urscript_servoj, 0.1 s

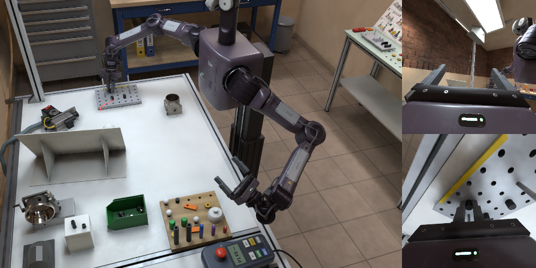R joints 77 70 -112 51 -51 30 36, 456 -606 39, 18 18 -97, -70 72 0, 17. L joints 121 140 -132 96 -40 101 -145, 250 443 319, 45 -69 57, -84 -55 0, 110. Torso joints 857. Base. Camera 732 1246 1282, -32 -69 -65, -92 40 3
servoj([1.3462, 1.2225, -1.9549, 0.8862, -0.8844, 0.5165, 0.6261]) # right
rq_move(216) # right
servoj([2.1116, 2.4516, -2.3114, 1.6761, -0.6960, 1.7607, -2.5379]) # left
rq_move(0) # left
set_torso([0.857])
set_base([0.000, 0.000, 0.0000])

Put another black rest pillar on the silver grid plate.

servoj([1.3467, 1.2224, -1.9541, 0.8885, -0.8853, 0.5146, 0.6272]) # right
rq_move(191) # right
set_base([0.000, 0.000, -0.0002])
